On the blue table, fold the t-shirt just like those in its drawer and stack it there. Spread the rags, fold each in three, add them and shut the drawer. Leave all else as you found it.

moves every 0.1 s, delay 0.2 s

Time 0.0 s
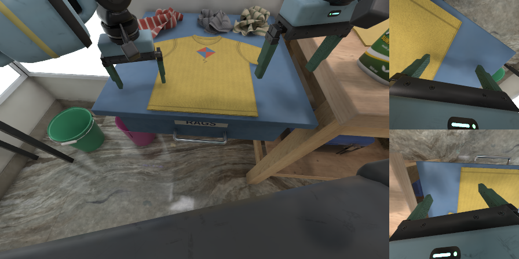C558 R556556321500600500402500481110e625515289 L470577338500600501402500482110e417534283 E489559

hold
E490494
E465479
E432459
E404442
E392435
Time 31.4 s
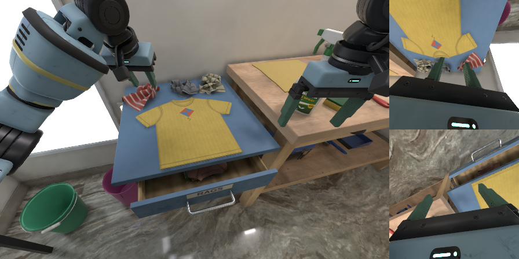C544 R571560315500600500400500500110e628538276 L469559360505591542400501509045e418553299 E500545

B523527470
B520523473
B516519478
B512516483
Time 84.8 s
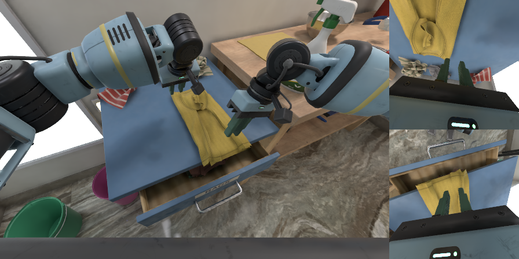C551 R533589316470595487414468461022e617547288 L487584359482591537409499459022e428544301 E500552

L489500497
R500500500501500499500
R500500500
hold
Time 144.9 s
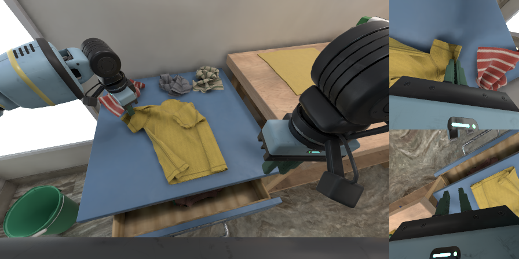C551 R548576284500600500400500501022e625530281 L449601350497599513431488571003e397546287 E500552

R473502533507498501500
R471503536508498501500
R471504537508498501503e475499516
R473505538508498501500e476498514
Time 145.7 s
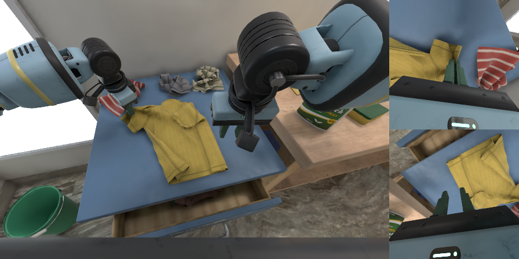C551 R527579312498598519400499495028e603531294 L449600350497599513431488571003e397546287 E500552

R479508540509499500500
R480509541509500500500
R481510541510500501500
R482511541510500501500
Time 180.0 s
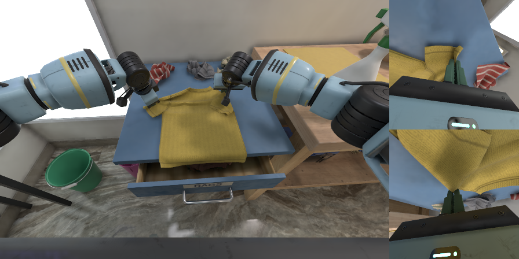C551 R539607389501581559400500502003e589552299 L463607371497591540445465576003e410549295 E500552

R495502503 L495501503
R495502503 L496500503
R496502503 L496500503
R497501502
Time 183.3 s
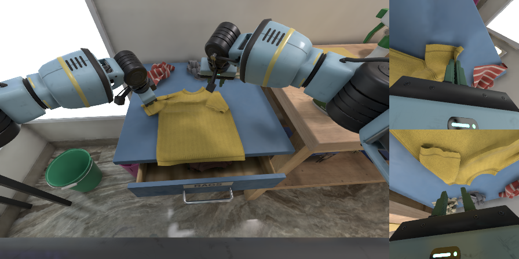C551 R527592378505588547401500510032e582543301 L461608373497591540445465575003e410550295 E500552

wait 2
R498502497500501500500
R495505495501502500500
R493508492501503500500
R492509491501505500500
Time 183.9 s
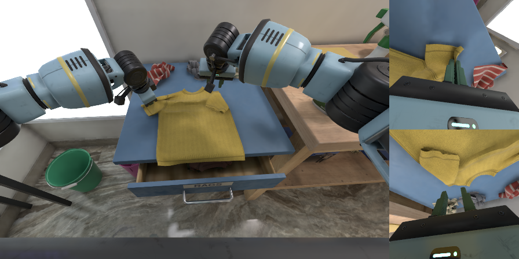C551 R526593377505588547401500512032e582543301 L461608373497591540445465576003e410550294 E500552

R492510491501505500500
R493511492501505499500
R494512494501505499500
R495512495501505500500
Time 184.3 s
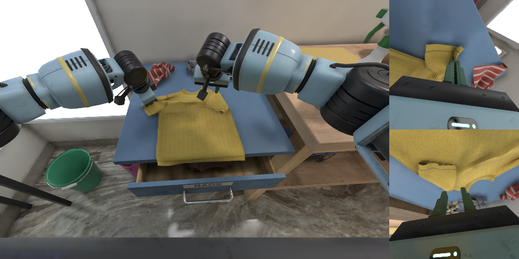C551 R523597373509587548402500519032e580545301 L461608373497591540445465576003e410550295 E500552

R497512497501505500500
R498512498500505500500
R499513499500503500500
R500514500
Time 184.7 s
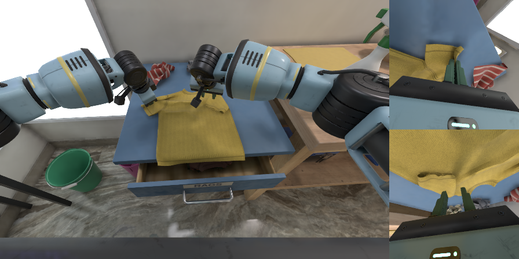C551 R521602372513587548403500526032e577548301 L461608373497591540445465575003e410550294 E500552

R501514502
R501513503
R501511503
R501508502
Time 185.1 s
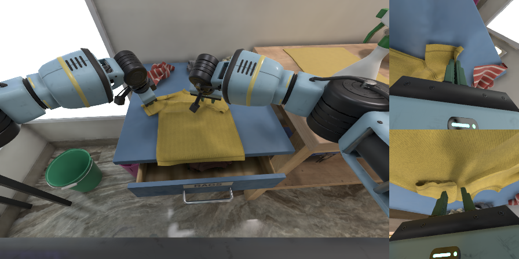C551 R521608373513587548404500527032e576551301 L461608373497591540445465575003e410550294 E500552

hold
hold
hold
R500502500
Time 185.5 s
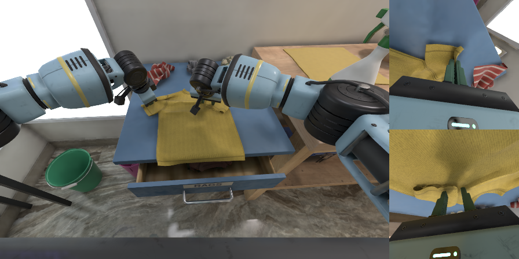C551 R522610373513587548404500527032e576552301 L461608373497591540445465575003e410550294 E500552

R500503500
R500503500500501500500
hold
hold
hold
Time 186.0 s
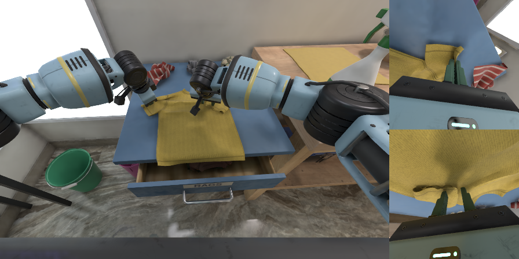C551 R522611373514587548404500528032e575552301 L461608373497591540445465575003e410550294 E500552

R500500500500500500495
hold
hold
hold
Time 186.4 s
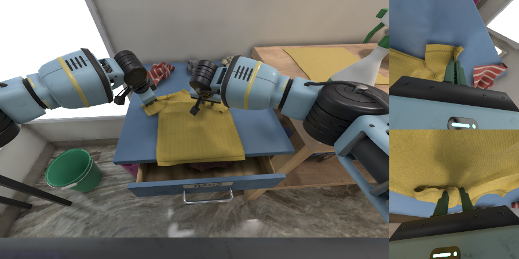C551 R522611373514587548404500528027e575552301 L461608373497591540445465575003e410550294 E500552

R500500500500500500495
hold
hold
hold
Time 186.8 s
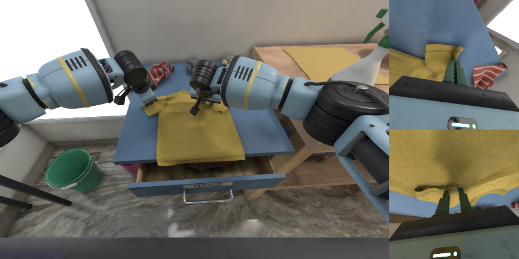C551 R522611373514587548404500528022e575552301 L461608373497591540445465575003e410550294 E500552

R500500500500500500495
hold
hold
hold
R499500500500500500495
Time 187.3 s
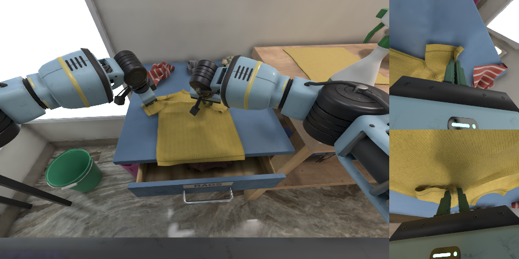C551 R522611373514587548404500528017e575552301 L461608373497591540445465575003e410550294 E500552

hold
R500500500
hold
R500500500500500500494
R500500500500500500494
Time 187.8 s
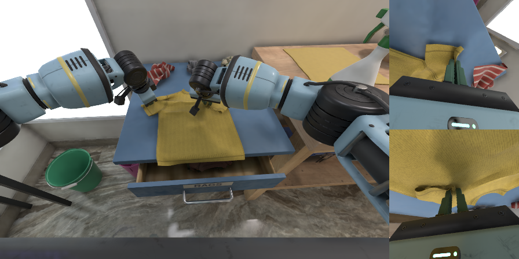C551 R522611373514587548404500528012e575552301 L461608373497591540445465575003e410550294 E500552

R500500500500500500495
hold
hold
hold
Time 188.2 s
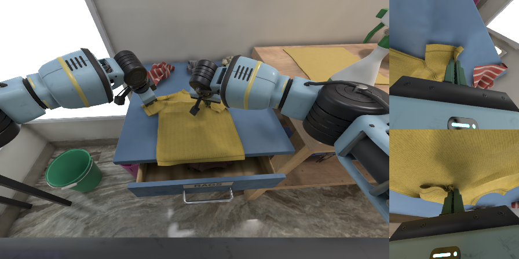C551 R522611373514587548404500528002e575552301 L461608373497591540445465575003e410550295 E500552

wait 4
R499496501500499501500
R498491502501499501500
R497485503502499502500
R497482504502499502500
R497481505501500503500
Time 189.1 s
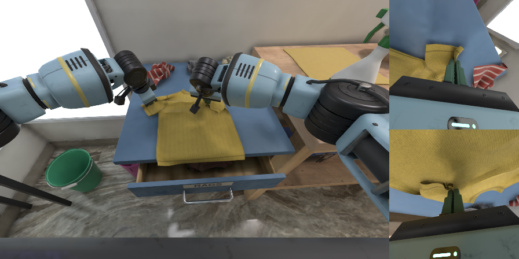C551 R521607374512586549404498526002e576551301 L461608373497591540445465575003e410550294 E500552

R497481504501500503500
R497481504502499503500
R497481504502499502500
R497485503501499502500
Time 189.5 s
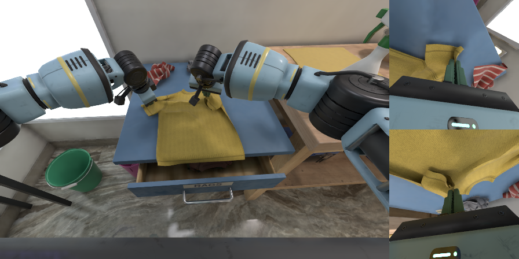C551 R520599376508585551404493526002e577547301 L461608373497591540445465576003e410550294 E500552

R497490502
R499495501501500501500
hold
hold
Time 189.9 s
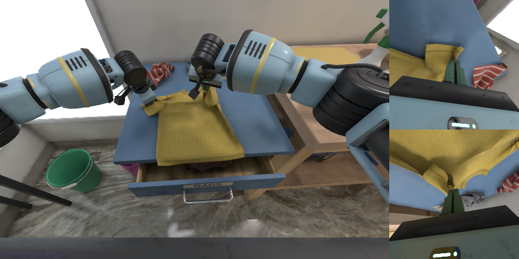C551 R519594377506585552404491525002e577545302 L461608373497591540445465575003e410550294 E500552

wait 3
R496500501501500501500
R491500501501500502500
R487501501502500504500
R484501501503500505500
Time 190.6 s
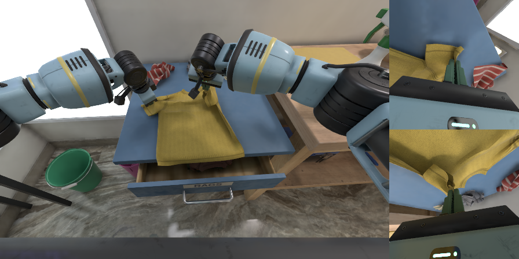C551 R518594377505584553404490525002e577545302 L461608373497591540445465575003e410550294 E500552

R483501501504499506500
R484501501504499506500
R485503501503500505500
R485504501502500504500
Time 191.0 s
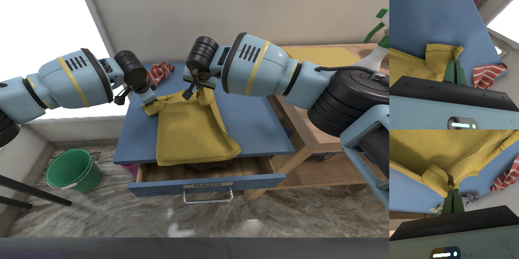C551 R511594377498582557405481524002e575547302 L461608373497591540445465575003e410550294 E500552

R486506501502500503500
R487508501502501503500
R488511500502501503500
R489512500502501503500
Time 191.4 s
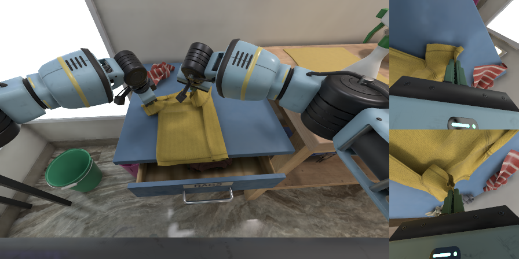C551 R506596378494580559406476523002e572549302 L461608373497591540445465575003e410550294 E500552

R489512500502500503500
R491512501502500503500
R493513501502501502500
R494514500501501502500
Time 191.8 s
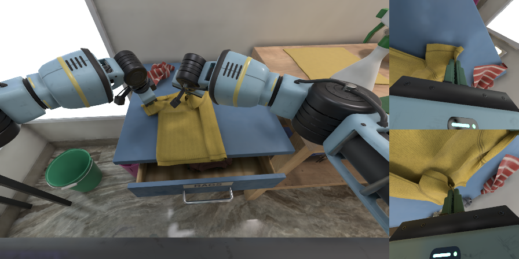C551 R500601378491578562407471524002e569553301 L461608373497591540445465575003e410550294 E500552

R495511500
R497508500501500501500
hold
hold
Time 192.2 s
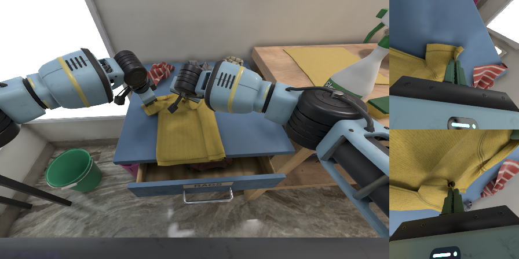C551 R498606378490577563408468524002e567555301 L461608373497591540445465575003e410550294 E500552

hold
R500500500
hold
R502501500
R504502500
R505502501
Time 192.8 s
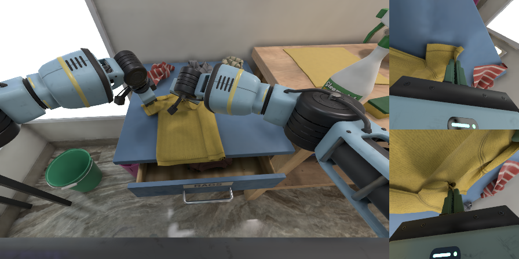C551 R498607378490576564408468524002e567556301 L461608373497591540445465575003e410550294 E500552

R504502501
hold
hold
R500500500
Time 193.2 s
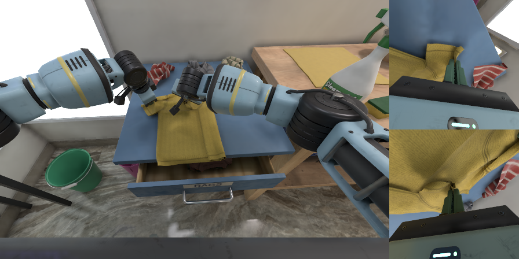C551 R499608378490576564408468524002e569557301 L461608373497591540445465575003e410550294 E500552

hold
R500500500500500500520
hold
hold
hold
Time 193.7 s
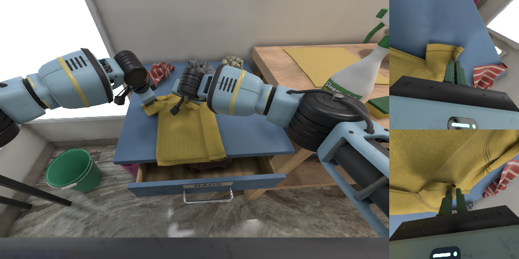C551 R499608378490576564408468524018e569557301 L461608373497591540445465575003e410550294 E500552

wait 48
R501491497
R501481493
R503473489499499499500
R506472485497498498500
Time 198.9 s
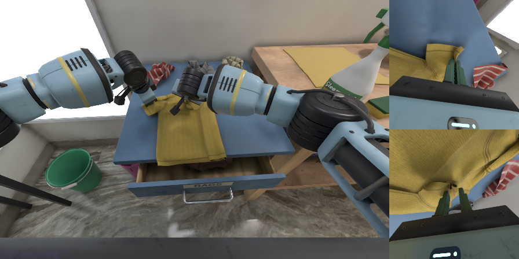C551 R499607377490576564408468524022e569556301 L461608373497591540445465576003e410550294 E500552

R513472483496497497500
R519475480494496496500
R526477479493496496500
R530478478493495496500
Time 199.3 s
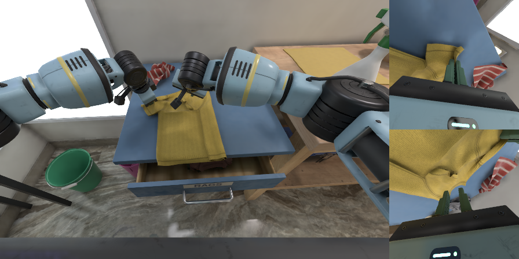C551 R502595372490579561407471522022e576549301 L461608373497591540445465575003e410550294 E500552

R532482476493495496500
R533485475493495495500
R531489475493495495500
R529493474492495496500
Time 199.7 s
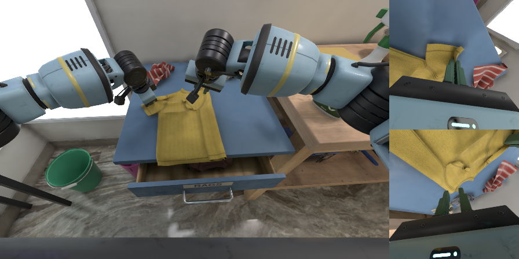C551 R514586362491585553404478518022e589543300 L461608373497591540445465575003e410550294 E500552

R528495472492496496500
R527496471492496496500
R527497471492496496500
R527498470492496497500
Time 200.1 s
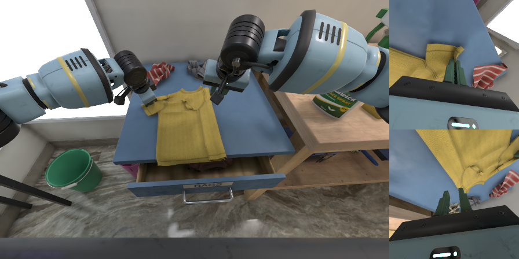C551 R527582351493590543402486513022e601539296 L461608373497591540445465576003e410550294 E500552

R527498469492495497500
R527499467492495496500
R526499466492496496500
R525499467492496497500
